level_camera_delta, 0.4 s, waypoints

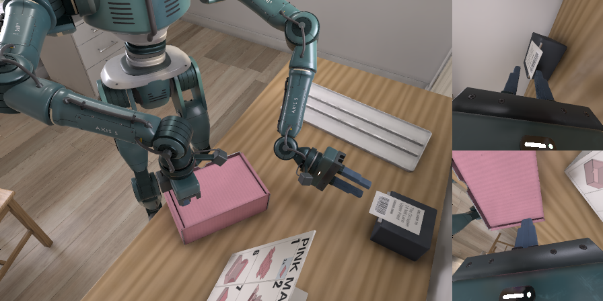R -94 609 391, -1 100 2, 43 2 -90, 0. L 336 643 447, 86 16 -49, -18 98 2, 30. Base. Camera 744, 0 75 66, 100 0 0

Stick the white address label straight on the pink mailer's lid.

R500500500 L500521500500503486500 B500500500
